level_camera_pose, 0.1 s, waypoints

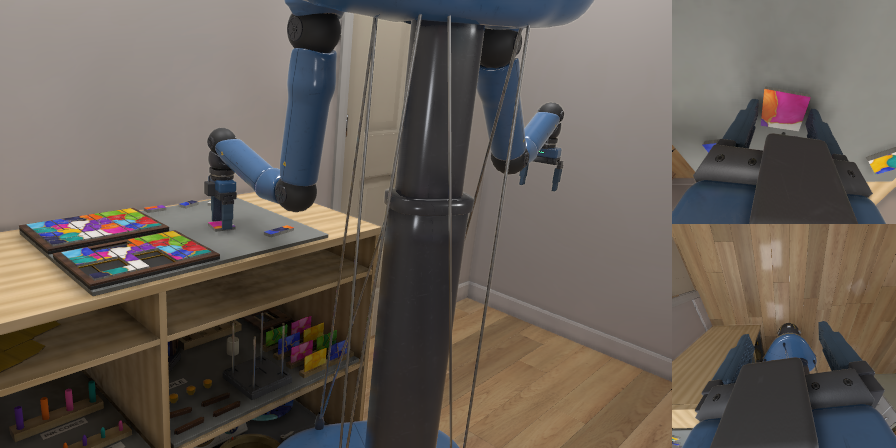R 682 401 1816, 0 100 0, 80 0 -60, 94. L -289 501 1542, 0 100 0, -52 0 85, 70. Base. Camera 532, 2 30 95, 100 -6 0
R671600704500600500580500440094 L428625636500600500448500585070 B500500500

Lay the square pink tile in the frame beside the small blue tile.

L428626636500600500448500585054
